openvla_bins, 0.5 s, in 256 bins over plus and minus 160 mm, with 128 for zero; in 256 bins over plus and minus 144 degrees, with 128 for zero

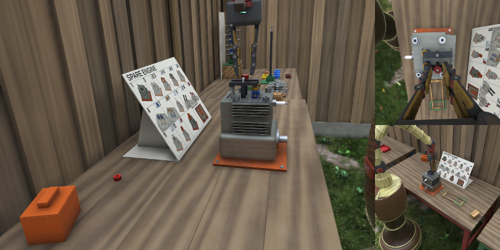R 167 -165 818, 8 94 33, -95 -3 30, 25. Base. Camera 381, -7 -94 -33

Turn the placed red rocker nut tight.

128 128 128 124 76 111 49 128 128 128
